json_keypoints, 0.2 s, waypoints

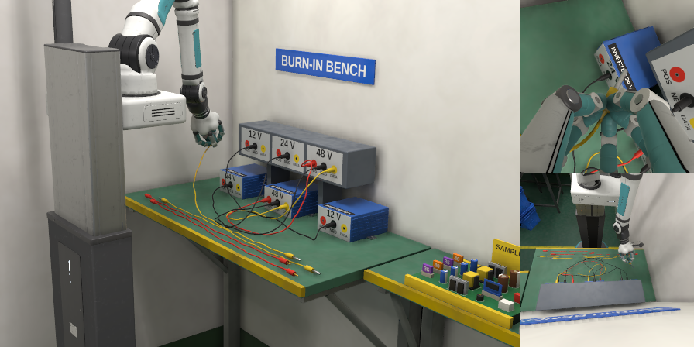R 503 260 227, 53 35 -77, 31 -93 -20, 9, tips 0 -13 145, 10 -4 144, 7 9 145, -6 12 146, -12 -6 145. Base. Camera -895 -1759 752, 60 76 -25, 78 -62 1
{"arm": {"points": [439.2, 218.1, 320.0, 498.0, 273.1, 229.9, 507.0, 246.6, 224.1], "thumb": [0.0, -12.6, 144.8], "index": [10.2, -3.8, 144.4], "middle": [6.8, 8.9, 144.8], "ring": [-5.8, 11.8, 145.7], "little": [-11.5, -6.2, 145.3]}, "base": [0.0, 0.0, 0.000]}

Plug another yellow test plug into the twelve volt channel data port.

{"arm": {"points": [449.0, 202.5, 331.0, 514.8, 244.3, 239.3, 518.5, 225.0, 235.4], "thumb": [0.0, -11.2, 143.9], "index": [8.0, -2.5, 143.2], "middle": [4.1, 6.2, 142.6], "ring": [-3.8, 5.7, 142.6], "little": [-6.9, -1.9, 142.5]}, "base": [0.3, -0.1, -0.001]}
